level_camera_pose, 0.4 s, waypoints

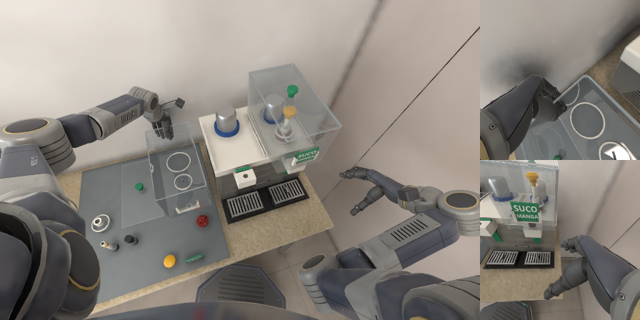R 323 565 249, -50 87 2, 3 0 100, 96, tips 15 -12 123, 21 106 124, 4 106 125, -13 107 122, -28 104 102. L -287 664 542, 7 95 -29, 19 -30 -93, 0, tips 16 -40 124, 21 -53 126, 3 -51 124, -13 -48 121, -27 -47 109. Base. Head 6 57. Camera 821, 0 84 54, 100 0 0
R581641312450587502503500600096t500500500i500500500m500500500r500500500l500500500 L428666386507595471519470407000t500500500i500500500m500500500r500500500l500500500 B500500500 E500500

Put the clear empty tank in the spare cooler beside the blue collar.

L432629381509595469518468407000t506453467i497533481m501508496r502507496
